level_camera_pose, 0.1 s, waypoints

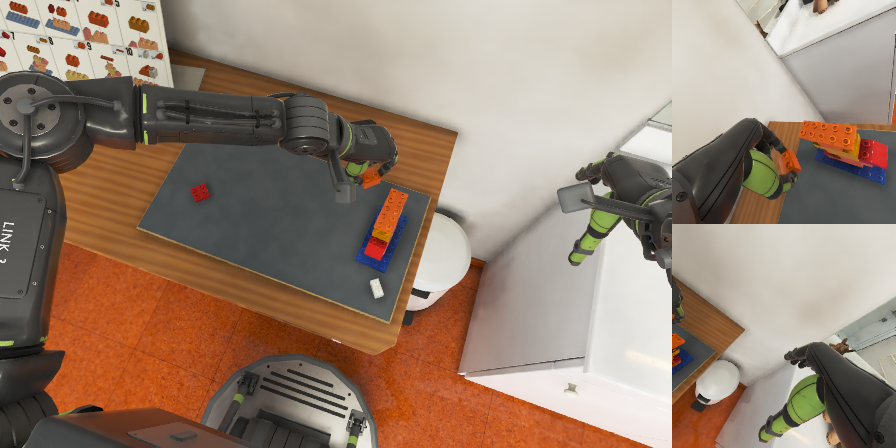R 310 499 207, 0 100 0, 32 0 95, 96, tips 15 -12 123, 21 106 124, 4 106 125, -13 107 122, -28 104 102. L 59 675 354, 0 100 1, -92 1 -38, 15, tips 15 -26 124, 15 -67 125, 7 -44 63, -10 -42 56, -22 -42 51. Base. Camera 1563, 0 93 36, 100 0 0
R578625302500600500532500595096t500500500i500500500m500500500r500500500l500500500 L515669339500600501408501462015t500500500i500500500m500500500r500500500l500500500 B500500500

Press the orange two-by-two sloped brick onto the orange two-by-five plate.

L519658328501600500400501506000t501483496i503517495m500500501 B501499500
